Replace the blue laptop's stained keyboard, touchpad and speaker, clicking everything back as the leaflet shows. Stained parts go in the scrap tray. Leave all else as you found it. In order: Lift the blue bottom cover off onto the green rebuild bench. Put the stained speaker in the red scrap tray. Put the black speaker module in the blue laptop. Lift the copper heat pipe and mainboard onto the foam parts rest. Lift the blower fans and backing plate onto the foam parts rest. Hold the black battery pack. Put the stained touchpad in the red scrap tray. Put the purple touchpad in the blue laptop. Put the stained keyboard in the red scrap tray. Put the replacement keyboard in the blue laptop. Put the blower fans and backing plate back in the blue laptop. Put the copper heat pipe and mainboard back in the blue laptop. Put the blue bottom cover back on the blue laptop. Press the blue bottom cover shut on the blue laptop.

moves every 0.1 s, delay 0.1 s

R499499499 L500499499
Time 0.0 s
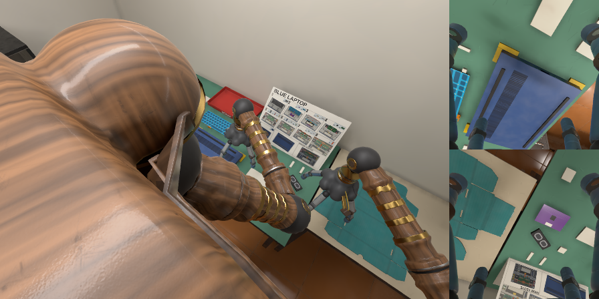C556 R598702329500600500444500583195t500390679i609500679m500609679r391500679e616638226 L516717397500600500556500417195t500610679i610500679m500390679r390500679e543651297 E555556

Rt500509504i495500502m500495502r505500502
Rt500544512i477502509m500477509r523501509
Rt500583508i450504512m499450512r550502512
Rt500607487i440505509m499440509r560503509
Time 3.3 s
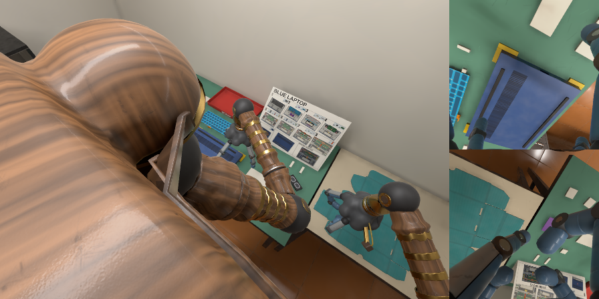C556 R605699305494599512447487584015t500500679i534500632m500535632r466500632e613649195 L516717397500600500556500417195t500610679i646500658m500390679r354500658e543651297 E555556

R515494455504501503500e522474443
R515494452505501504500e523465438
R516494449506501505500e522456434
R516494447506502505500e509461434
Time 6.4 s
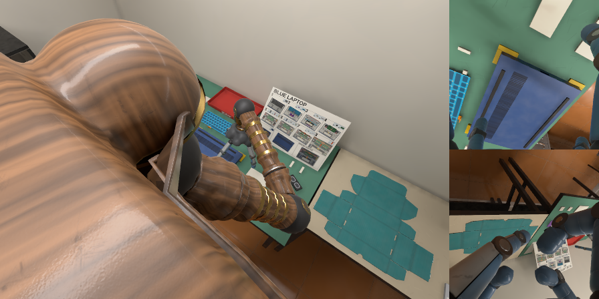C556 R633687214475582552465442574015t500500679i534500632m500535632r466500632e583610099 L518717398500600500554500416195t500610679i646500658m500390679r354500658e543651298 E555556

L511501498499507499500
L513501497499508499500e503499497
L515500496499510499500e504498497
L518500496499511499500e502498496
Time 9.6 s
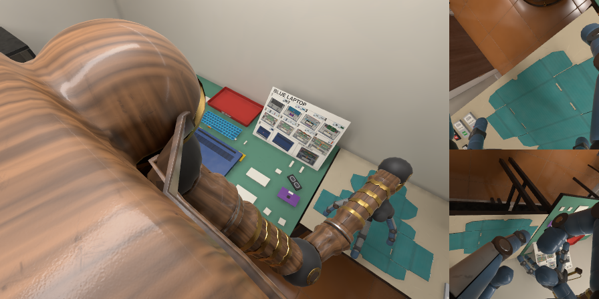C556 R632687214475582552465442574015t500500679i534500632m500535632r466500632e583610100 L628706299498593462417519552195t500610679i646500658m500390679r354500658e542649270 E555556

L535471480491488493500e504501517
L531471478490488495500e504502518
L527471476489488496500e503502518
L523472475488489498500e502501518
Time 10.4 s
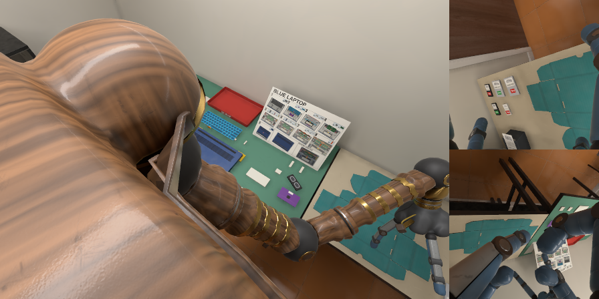C556 R632687214475582552465442574015t500500679i534500632m500535632r466500632e583610100 L650683274515579441407531518195t500610679i646500658m500390679r354500658e543651284 E555556

L499480466485493508500e499502517
L495482466485494510500e499502517
L490484467485495513500e499502517
L486485468485495515500e498502517
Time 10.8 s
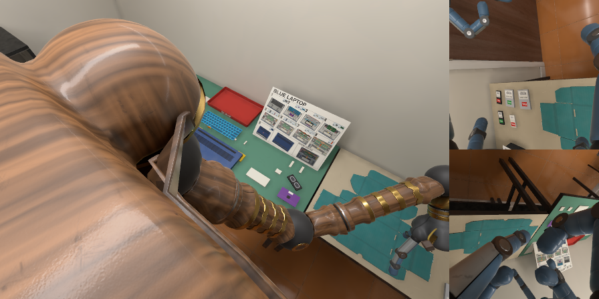C556 R632687214475582552465442574015t500500679i534500632m500535632r466500632e583610100 L650675260511570429403522506195t500610679i646500658m500390679r354500658e542652289 E555556

L484485469486496516500e498501516
L483484471488496517500e500499515
L483482474490497518500e502497515
L484480478493498518500e506495515
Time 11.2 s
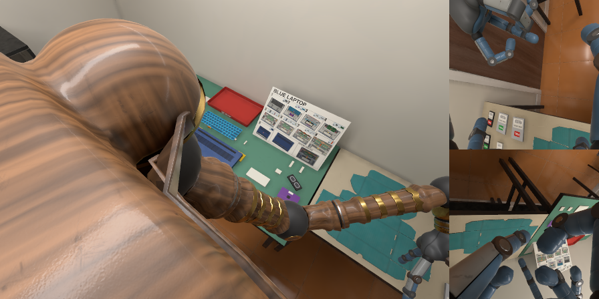C556 R632687214475582552465442574015t500500679i534500632m500535632r466500632e583610100 L642668243499556417400495497195t500610679i646500658m500390679r354500658e541653296 E555556

L485478483497498517500e509492515
L487476487501498516500e512488516
L489475491505498514500e515485517
L490475494508498513500e517483517
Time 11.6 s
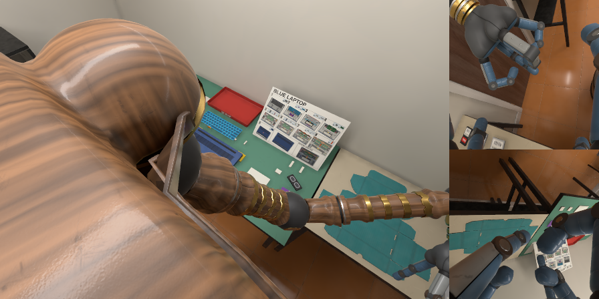C556 R632687214475582552465442574015t500500679i534500632m500535632r466500632e583610100 L636659235488554417405470494195t500610679i646500658m500390679r354500658e544649303 E555556

L491476497511497512500e518481517
L490480500513497511500e518480518
L489483503514496510500e516479519
L488487505514495509500e515479519
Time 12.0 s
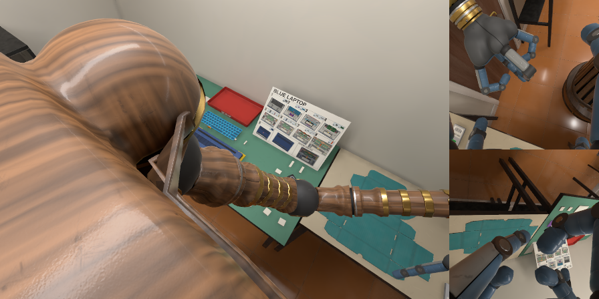C556 R632687214475582552465442574015t500500679i534500632m500535632r466500632e583610100 L631651234481566427412456483195t500610679i646500658m500390679r354500658e551642311 E555556

L487491506514495509500e514480519
L486495508515494509500e513480519
L485497511516494509500e512479519
L484500512516493508500e510480519
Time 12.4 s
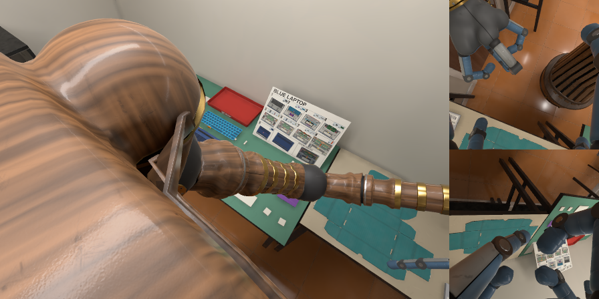C556 R632687214475582552465442574015t500500679i534500632m500535632r466500632e583610100 L626649238477579443420451464195t500610679i646500658m500390679r354500658e555634319 E555556

L484503514516493508500e509480519
L484505516516492508500e508481518
L484506518516492507500e506482518
L484508519515492506500e505482518
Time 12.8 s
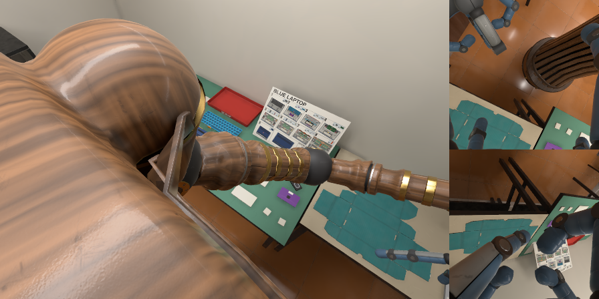C556 R632687214475582552465442574015t500500679i534500632m500535632r466500632e583610100 L620651245474588460432454443195t500610679i646500658m500390679r354500658e558627328 E555556

L484509520515492505500e504482517
L485510521515493504500e504483516
L486510520514494503500e504483516
L487510518512495502500e503484515
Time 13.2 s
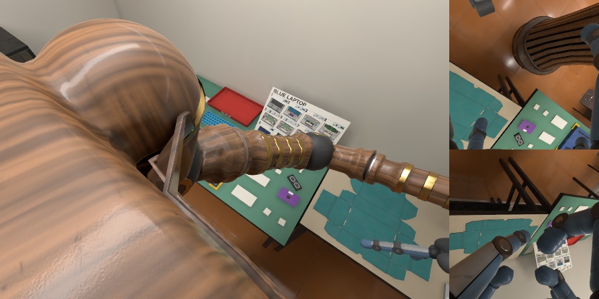C556 R632687214475582552465442574015t500500679i534500632m500535632r466500632e583610100 L614655253472593476441464428195t500610679i646500658m500390679r354500658e558622334 E555556

L489511516510497500500e501485514
L491512514509500498500e501486513
L492512513507502496500e501487512
L494513510505504495500e500488512
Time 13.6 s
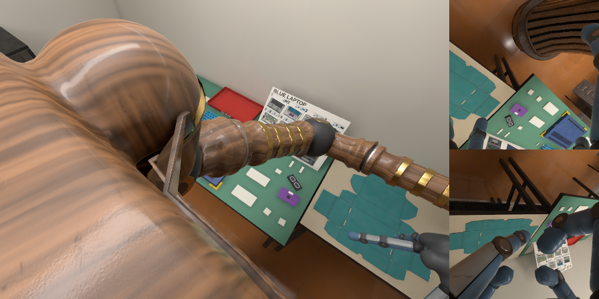C556 R632687214475582552465442574015t500500679i534500632m500535632r466500632e583610100 L610661261474596492444478420195t500610679i646500658m500390679r354500658e558615343 E555556

L495513508503506495500e500488511
L496512506502508495500e500489509
L497512504501509494500e500490508
L498512503500510494500e499491508
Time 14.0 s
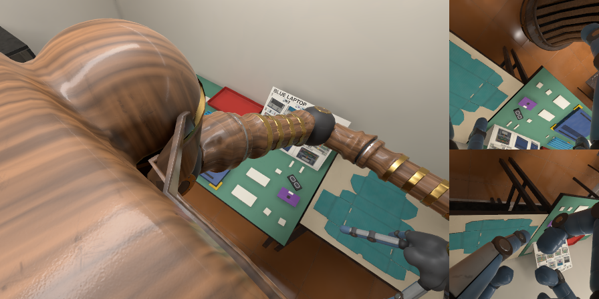C556 R632687214475582552465442574015t500500679i534500632m500535632r466500632e583610100 L609667264480598498437486424195t500610679i646500658m500390679r354500658e558611347 E555556

L498511502500511494500e499492508
L498509501500511494500e499492507
L497509500499511494500e499493507
L498509500499510495500e499494506
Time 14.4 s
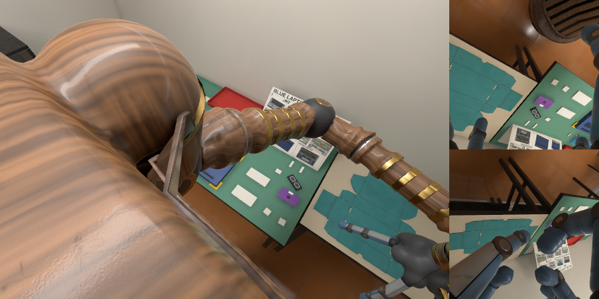C556 R632687214475582552465442574015t500500679i534500632m500535632r466500632e583610100 L609673265490599501423493437195t500610679i646500658m500390679r354500658e557607352 E555556

L497508500499510496500e499495505
L497506500499509496500e499495504
L497505500499507496500e499496504
L498504500499506497500e500497502
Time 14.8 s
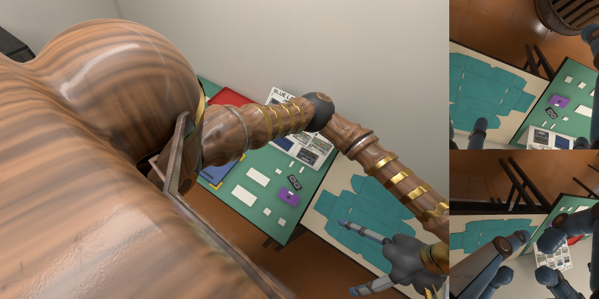C556 R632687214475582552465442574015t500500679i534500632m500535632r466500632e583610100 L609677265497600501414497449195t500610679i646500658m500390679r354500658e556605354 E555556

L498503500500505498500e500498501
L498502500500504498500
L497502500500503499500
hold
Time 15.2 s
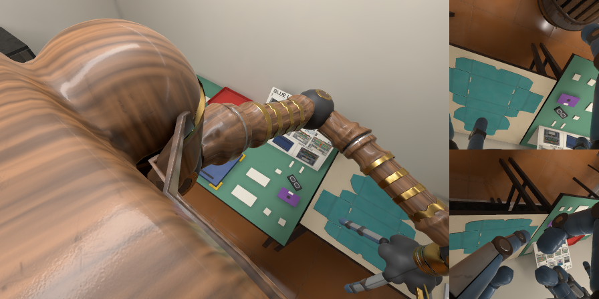C556 R632687214475582552465442574015t500500679i534500632m500535632r466500632e583610100 L609678265500600501411500455195t500610679i646500658m500390679r354500658e556604355 E555556

L498499500499501500500
hold
hold
hold
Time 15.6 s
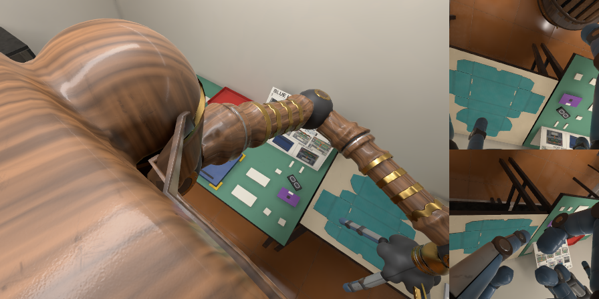C556 R632687214475582552465442574015t500500679i534500632m500535632r466500632e583610100 L609678265500600500410499457195t500610679i646500658m500390679r354500658e556605355 E555556

hold
hold
L497499500
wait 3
B500502501
B500508503
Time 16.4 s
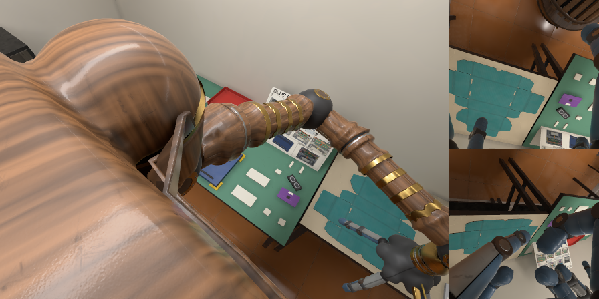C556 R632687214475582552465442574015t500500679i534500632m500535632r466500632e583610100 L608678265500600500410499457195t500610679i646500658m500390679r354500658e555605356 E555556

B500516507
B499523510
B499530513
L497499503500500499500 B499537515
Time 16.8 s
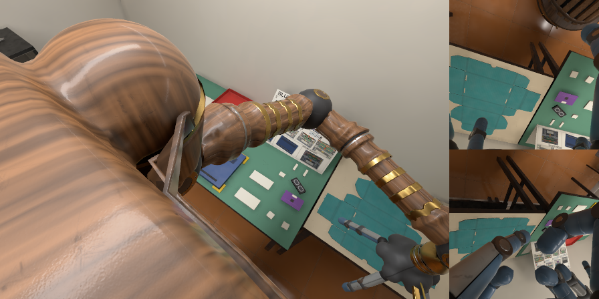C555 R632687215475581552465442573015t500500679i534500632m500535632r466500632e582610101 L607678266499600500410499457195t500610679i646500658m500390679r354500658e554605357 E555556

L498499501 B498543518
B498549521
B498554523
B498558525
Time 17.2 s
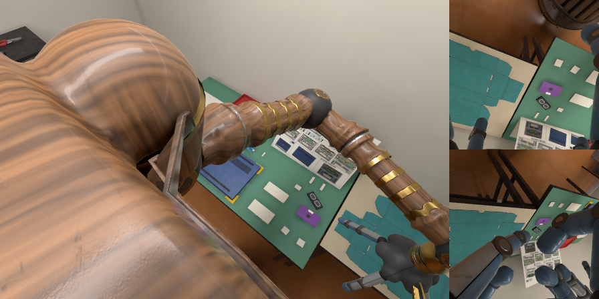C556 R632687214475582552465442573015t500500679i534500632m500535632r466500632e582610104 L608678266500600500410500457195t500610679i646500658m500390679r354500658e552605359 E555556

B497562527
B497566528
B496569529
B496570530
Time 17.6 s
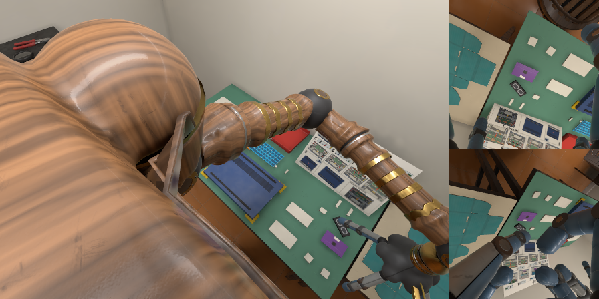C556 R632687214475582552465442574015t500500679i534500632m500535632r466500632e582610100 L608678265500600500410500457195t500610679i646500658m500390679r354500658e555605356 E555556

B497571531
B497572531
B497571531
B497570530
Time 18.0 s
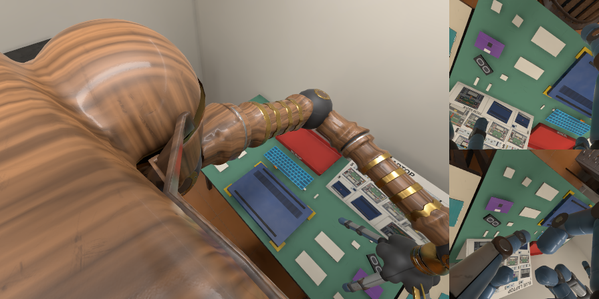C556 R632687214475582552465442574015t500500679i534500632m500535632r466500632e582610104 L608678265500600500410500457195t500610679i646500658m500390679r354500658e552605359 E555556

B497568529
B496565528
B497561527
B498558525
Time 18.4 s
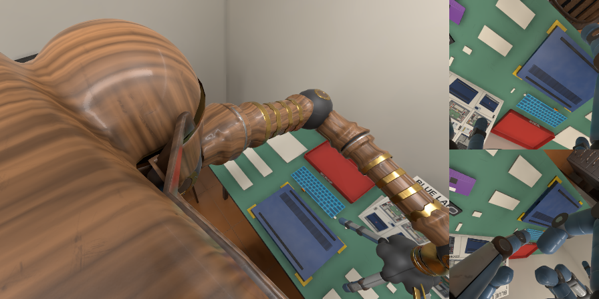C556 R632687213475582552465442574015t500500679i534500632m500535632r466500632e583610099 L608678264500600500410500457195t500610679i646500658m500390679r354500658e556605354 E555556

B498553522
B498547520
B498541518
B499535515
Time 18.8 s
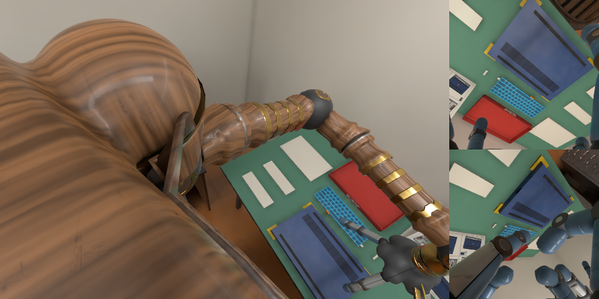C556 R633687213475582552464442574015t500500679i534500632m500535632r466500632e583610099 L609678264500600500410500457195t500610679i646500658m500390679r354500658e556605354 E555556

B499529512
B499522510
B499514506
B500506503
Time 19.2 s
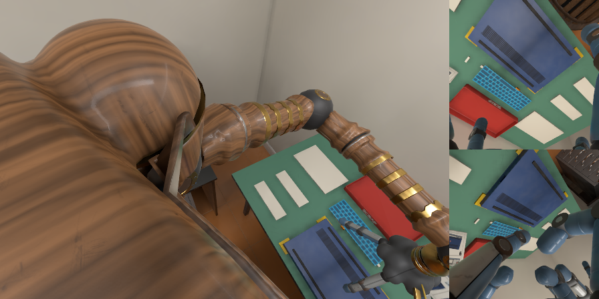C556 R633687213475582552465442574015t500500679i534500632m500535632r466500632e583610099 L609678264500600500410500457195t500610679i646500658m500390679r354500658e556605354 E555556

hold
hold
hold
hold
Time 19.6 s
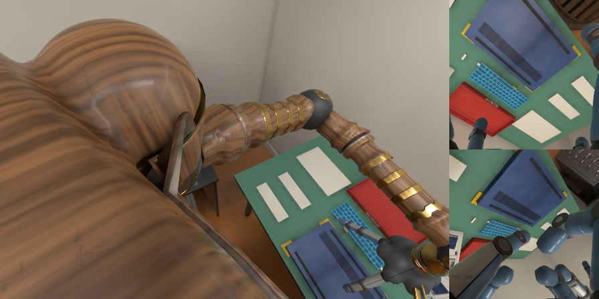C556 R633687214475582552465442574015t500500679i534500632m500535632r466500632e583610100 L608678265500600500410500457195t500610679i646500658m500390679r354500658e556605355 E555556

hold
hold
hold
hold
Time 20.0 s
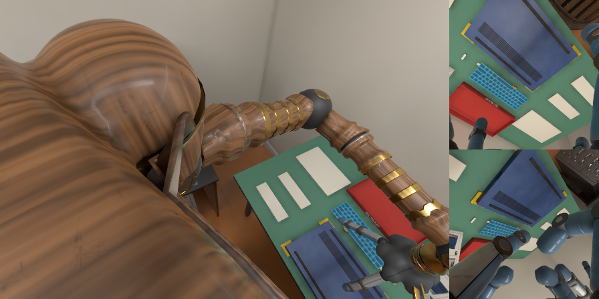C556 R632687214475582552465442574015t500500679i534500632m500535632r466500632e583610099 L608678265500600500410500457195t500610679i646500658m500390679r354500658e556605355 E555556

hold
R498501500 L498501500
R498505501e502507501 L498505501e501506499
R498511501e503513501 L498511501e501513499
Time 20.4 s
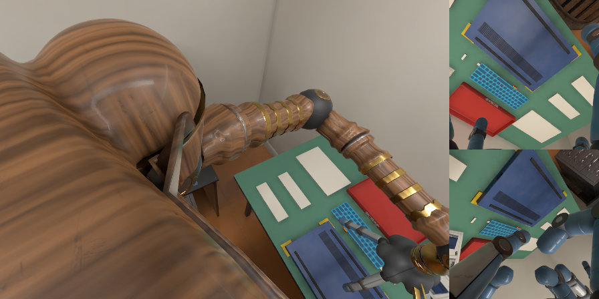C556 R632687214475582552465442574015t500500679i534500632m500535632r466500632e583610100 L608679265500600500410500457195t500610679i646500658m500390679r354500658e556605355 E555556

R499516501e502519501 L498517501e501518499
R499520500e501522502 L499521500e501521498
R499525500e501524502 L499525500e500524498
R498525500e502524502 L498524500e500523498
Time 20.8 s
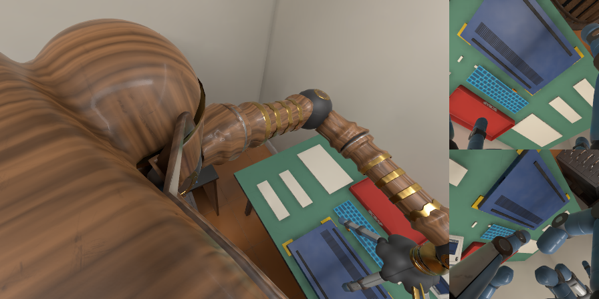C556 R632688214475582552465442574015t500500679i534500632m500535632r466500632e583612100 L608679265500600500410500457195t500610679i646500658m500390679r354500658e555607355 E555556

R498521500e502522501 L498521500e501521499
R499520500e502522501 L499521500e501522499
R499520500e502523501 L499521500e501522498
R498521501e502523502 L499521500e501522499
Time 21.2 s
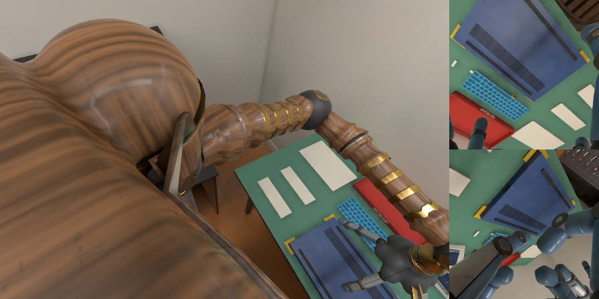C556 R632689214475582552465442574015t500500679i534500632m500535632r466500632e583612100 L608680265500600500410500457195t500610679i646500658m500390679r354500658e556607355 E555556

R498520500e502522501 L498520501e501521499
R499520500e502522501 L498520501e501522499
R499520500e502522501 L499520500e501522499
R499521501e502523502 L499521500e501522498
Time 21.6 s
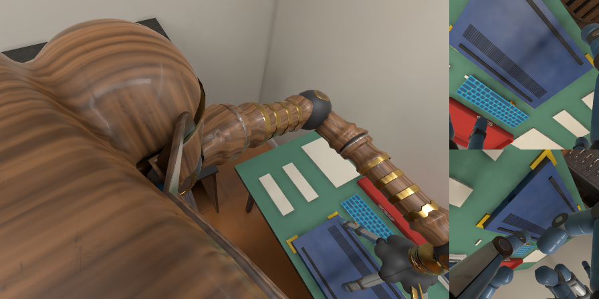C556 R632689214475582552465442574015t500500679i534500632m500535632r466500632e583610100 L608680265500600500410500457195t500610679i646500658m500390679r354500658e555605355 E555556

R498520500e502522502 L498520500e501521499
R498520500e502521501 L498520500e501521499
R499520500e502521501 L499521500e501521499
R499520500e502521502 L499520500e501521499
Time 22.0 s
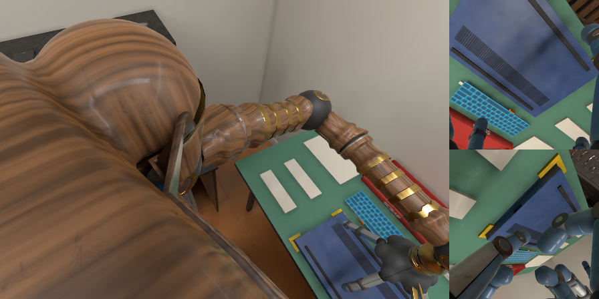C556 R632689214475582552465442574015t500500679i534500632m500535632r466500632e583612100 L608680265500600500410500457195t500610679i646500658m500390679r354500658e556607355 E555556

R499519500e502521501 L499519500e501520499
R498517501e502520501 L498517500e501519499
R498512501e502517500 L498512501e502517500
R499506500e502510500 L499506501
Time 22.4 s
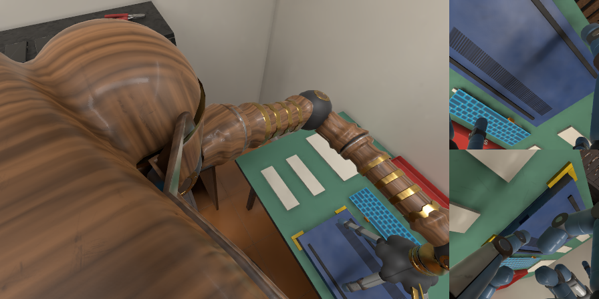C556 R632688214475582552465442574015t500500679i534500632m500535632r466500632e583610100 L608680265500600500410500457195t500610679i646500658m500390679r354500658e556605355 E555556

hold
hold
hold
hold
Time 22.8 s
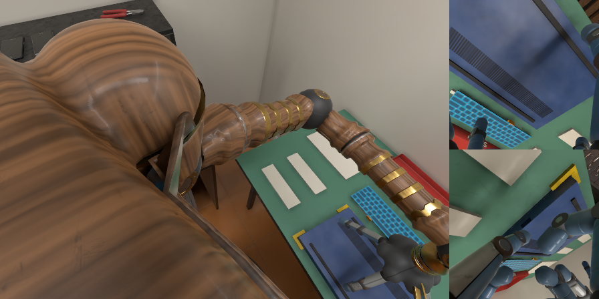C556 R632687214475582552465442574015t500500679i534500632m500535632r466500632e583610100 L608678265500600500410500457195t500610679i646500658m500390679r354500658e556605355 E555556

hold
E494500
E475501
E445502
E411503
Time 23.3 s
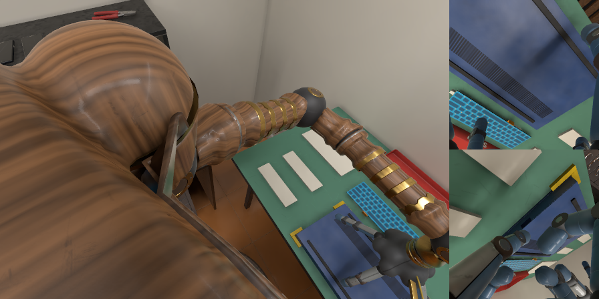C556 R634687227470582549458442570015t500500679i534500632m500535632r466500632e595610108 L605678275500600500414500448195t500610679i646500658m500390679r354500658e545605360 E550556

E383503
E363504
E356504
E361504
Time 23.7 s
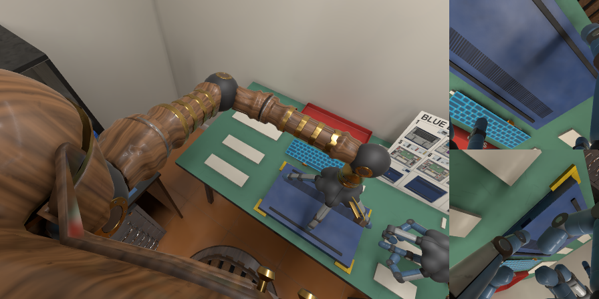C557 R618687299449582527428442538015t500500679i534500632m500535632r466500632e647609178 L569678326500600500454500411195t500610679i646500658m500390679r354500658e473604367 E519557

E378504
E405503
E440502
hold
